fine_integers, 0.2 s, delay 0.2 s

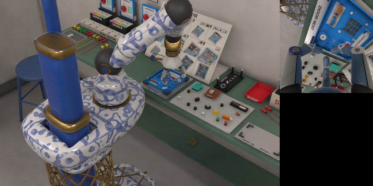R 393 -47 52, 0 1 -100, 100 -3 0, 25, tips 0 -20 133, 18 10 132, -18 10 133. Base. Camera -719 -900 1061, 57 54 -61, 68 -73 -2
39272,-4682,5151,-22581,-21816,-129,2466,0,-2027,13300,1766,1022,13233,-1758,1018,13258,0,0,0

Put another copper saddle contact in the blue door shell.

41095,-15747,5110,-23050,-21416,-104,2436,0,-2019,13300,1783,1045,13222,-1773,1017,13251,0,1,0
